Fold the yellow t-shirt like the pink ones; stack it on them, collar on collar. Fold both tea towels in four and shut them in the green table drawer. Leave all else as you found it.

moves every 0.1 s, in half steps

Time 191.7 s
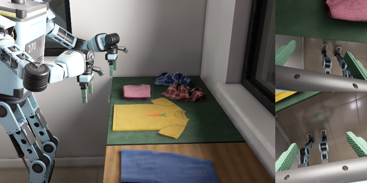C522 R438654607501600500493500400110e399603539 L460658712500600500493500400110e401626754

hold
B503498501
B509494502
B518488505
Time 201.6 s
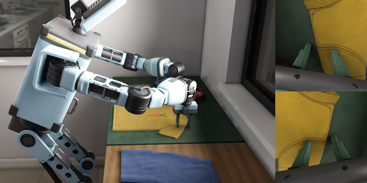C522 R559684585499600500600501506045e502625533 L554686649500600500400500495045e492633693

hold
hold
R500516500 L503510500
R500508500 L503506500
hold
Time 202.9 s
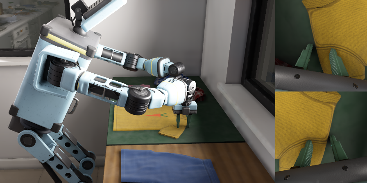C522 R558684585500600500600500505039e502625532 L554686649500600500400500495039e492634693

hold
hold
R501508499499500499494 L503506500500500500493
hold
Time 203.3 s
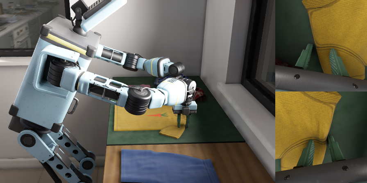C522 R558684585500600500600500506031e502625532 L554686649499600500400499495039e492633693

hold
hold
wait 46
R501508499500500500492 L501506501500500497490
L501506501500500497490
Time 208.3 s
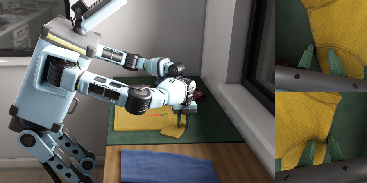C522 R558684585499600500600501506024e502625532 L554686649500600500400500495033e492634693

L503506500500500500490
hold
hold
L501506501501500499503
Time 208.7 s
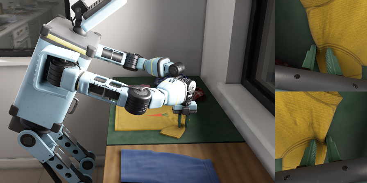C522 R558684585499600500600501506023e502625532 L554686648500600500400500495023e492634693

R503508500501500499494 L501506501501498499495
L501506501500498500500
hold
hold
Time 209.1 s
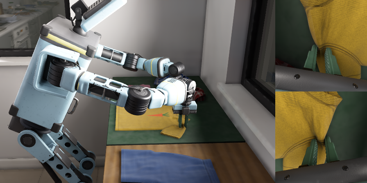C522 R558684585500600500600500506018e502625532 L554686648500600500400500494018e492634693

R503508497499500499493 L501506501500500500492
hold
R501508499
hold
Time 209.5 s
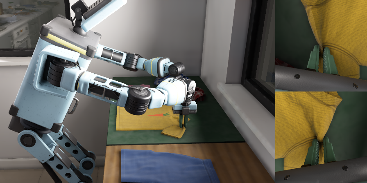C522 R558684585500600500600500506011e502625532 L554686648500600500400500494011e492634693

R501508499500502500496 L503506500500500500497
L503506500500500500497
hold
L500506500500500500495
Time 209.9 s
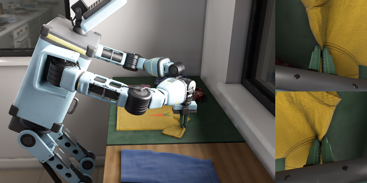C522 R558684585500600500600500505006e502625532 L554686648500600500400500495003e492634693

hold
hold
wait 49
R499482496e501484490 L499480499
R494456494 L497452494
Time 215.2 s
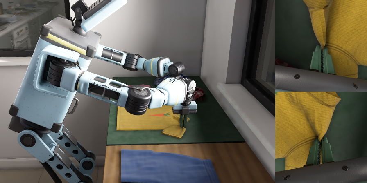C522 R558683585500600500600500505005e502624531 L554685648500600500400500494003e492633694

R494436492500500500495 L498432493
R494436492500500497500 L497432494500500497500
R500434492500500492500 L500432494501500493500
R504434493501500487500 L504436493501500487500
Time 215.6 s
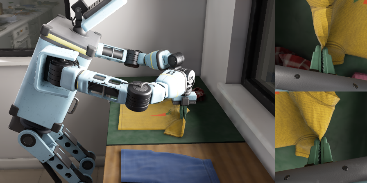C522 R557669583503600500600497505003e502618527 L554670647503600500400503494003e493628695

R506436491500500486500 L506436491501500484500e507472513
R507436490500500486500 L504434490501500484500
R507436490501500484500e498466476 L505436489501500484500
R508432489501500484500 L507436490501500484500
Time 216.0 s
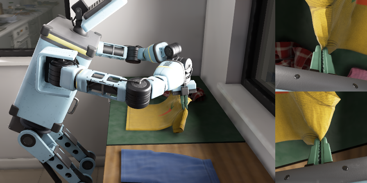C522 R559655581514599501599486505003e502612521 L555656645515599501401515494003e495622697

R507434490501498484500 L507434490501500484500
R507436490501500484500 L507436490501500484500e507462507
R507434490501500484500 L507434490501500484500e507450510
R507436490501500484500 L507434493501500484500
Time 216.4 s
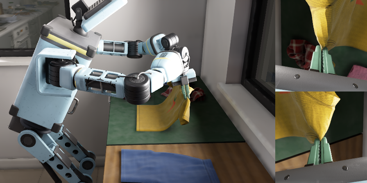C522 R560641579526597502597474505003e501606517 L557642643526597502404526494003e496614698

R510432493501500482500 L507432493500500483500
R508434494500500480500 L508436494501500482500
R508434494500500480500 L508434494501500479500
R511432494501500479500 L508434494501500479500
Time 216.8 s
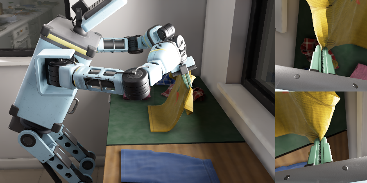C522 R562626578539592502592461505003e500600514 L558627641539592502408539495003e497607698

R511434494501500479500 L511432494501500479500
R511432494500500477500e491466486 L511432494503500477500
R511432497501500479500 L511432494503500477500
R513430496503500477500 L510432496501500479500
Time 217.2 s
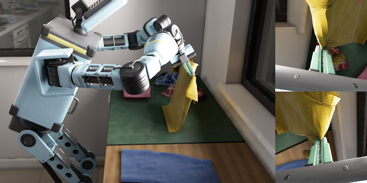C522 R564611577553584503584447505003e499593512 L561612640554584503416554495003e497601698

R513432496503500477500 L511432497501500479500
R511432497501500479500 L511430497503500477500
R511432497501500479500 L511430497503500477500
R511436497501500479500 L511436497501500479500
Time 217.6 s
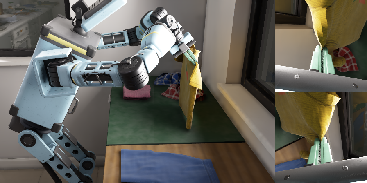C522 R567596576566575504575434504003e498588511 L563597639567575504426567496003e497594697

R507460498500500486500 L507460498
L503486500499500496500
hold
hold
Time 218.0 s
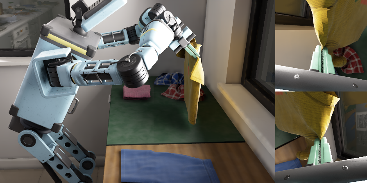C522 R568591576571571504570429504003e497587511 L564592639571571504429571496003e497592697

hold
hold
hold
hold
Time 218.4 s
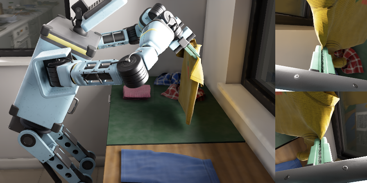C522 R568591576571571504570429504003e497587511 L564592639571571504429571496003e497592697

hold
hold
hold
hold
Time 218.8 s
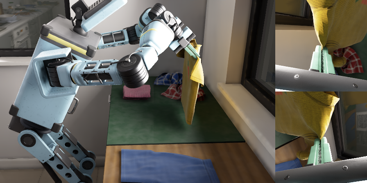C522 R568591576571571504570429504003e497587511 L564592639571571504429571496003e497592697

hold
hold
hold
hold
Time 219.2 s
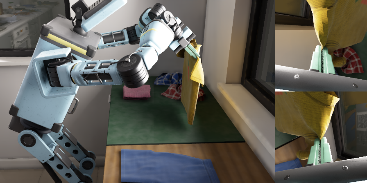C522 R568591576571571504571429504003e497587511 L564592639571571504429571496003e497592697

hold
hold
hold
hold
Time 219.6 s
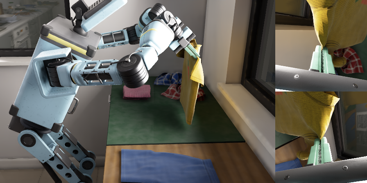C522 R568591576571571504571429504003e497587511 L564592639571571504429571496003e497592697

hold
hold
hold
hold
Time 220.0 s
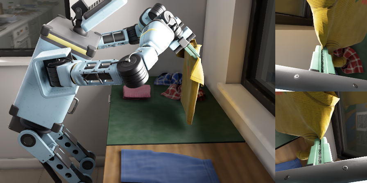C522 R568591576571571504571429504003e497587511 L564592639571571504429571496003e497592697

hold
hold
R490526499500500503500 L490528499500500503500e497510511
R479554499500500508500 L479554499500500508500
R472566498500500511500 L470564499500500511500
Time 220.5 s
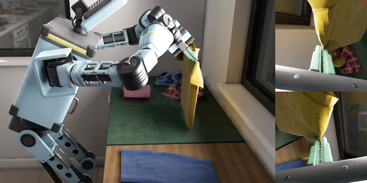C522 R565597576569573504572431504003e497590510 L562598639569573504428569496003e497595699

R465560496499500513500 L465560496499500513500
R455556498497500514500e493516482 L458558498500500514500e492512523
R450550496500500514500 L452552498500500514500e490498524
R446548498500500514500 L446546498500500514500e490494524
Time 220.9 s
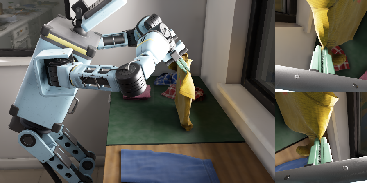C522 R556609575562579504579438505003e496594506 L553610638562579504422562496003e495598703

R446544498499500513500 L446544498499500516500e489486526
R445542497497500514500 L445542497497500514500e489480523
R442538497499500516500 L442540497499500513500e489486523
R442540497500500514500 L442542497500500514500e492490517
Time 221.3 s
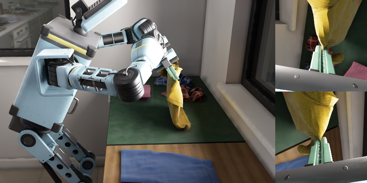C522 R544618574553585503585447505003e494598502 L541619638554584503416554495003e493595708

R442540497499500513500 L442540497500500514500e495500511
R442540497499500513500 L443540498500500514500e495502511
R445540497499500513500 L445540497499500513500e493494513
R445544497499500516500 L445544497499500516500e496500507
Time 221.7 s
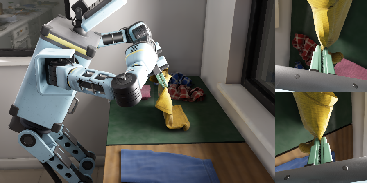C522 R532627574545589502589454505003e492601499 L529628637545589503411545495003e492594710

R445544497499500516500 L446546498499500516500e497512506
R446546498499500516500 L446546498499500516500
R446546498499500516500 L448546497499500516500
R448546497499500516500 L448548497500500517500
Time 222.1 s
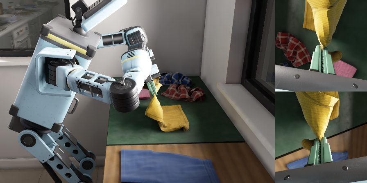C522 R522636573537593502593463506003e490606498 L518636636537593502407537495003e491598712

R448546497499500516500 L448548497500500517500
R448546497500500517500 L448546497499500516500
R448546497500500517500 L448546497499500516500
R446546498499500516500 L446546498499500516500
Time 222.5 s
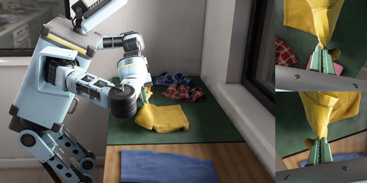C522 R509647572524597502597476506003e489611496 L505648636524597501403524494003e491605712

R446548498499500516500 L448548497499500516500
R448546497499500516500 L449548498499500516500
R448546497499500516500 L449546498499500516500
R448546497499500516500 L449546498499500516500
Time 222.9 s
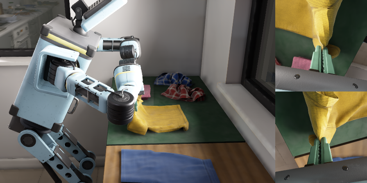C522 R497657572513599501599487506003e487617495 L494658635513599500401513494003e490612712

R448546497499500516500 L448548497499500516500
R448546497499500516500 L448548497500500517500
R452544498499500516500e490520496 L452544498499500516500e496526499
R470526499 L472526498
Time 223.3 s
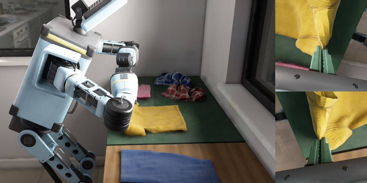C522 R486667571502600500600498506003e484622494 L483668635501600500400501494003e489619712

L490508499500500503500
R500500500500500503500
L501500501
L501500501
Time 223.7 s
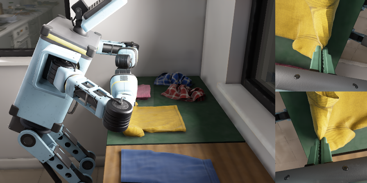C522 R485668571500600500600500506003e484622494 L482669634500600500400500494003e489619711

hold
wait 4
R500502500 L500502500
R500504500e496496499 Le496498501
Re491488497 L500502500e493490502
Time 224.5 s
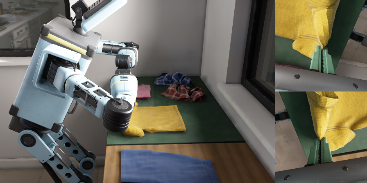C522 R485669571500600500600500506003e484622494 L482669634500600500400500494003e489619711

Re487482499 L500502500e489482503
R499502499e484478499 Le486480503
Re483472497 Le483474503
Re482470499 Le482470502
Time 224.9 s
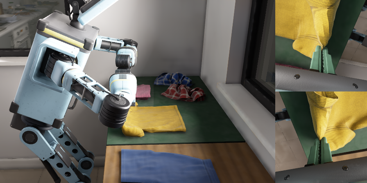C522 R485669571500600500600500506003e481617493 L482669634500600500400500494003e486615712

Re480468500 Le480468500
Re482468502 L500502500e480470500
R500500500e483470503 L500500500e480472500
R499498501e486476503 L500498500e484476499
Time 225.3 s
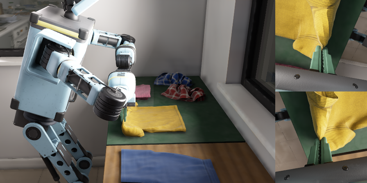C522 R485669571500600500600500506003e477610494 L482669634500600500400500495003e482608712

Re490482502 L500498500e490482499
Le494490500
hold
hold
